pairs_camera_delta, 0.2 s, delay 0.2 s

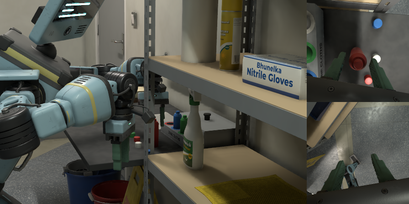R -86 159 1286, 0 98 22, -25 21 -95, 55. L 3 83 1829, 4 100 0, -98 4 -18, 50. Base. Camera 576, 1 -98 -22

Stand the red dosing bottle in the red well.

R: position x=+0 y=+0 z=+0 | L: position x=+0 y=+0 z=+0 grip=-4
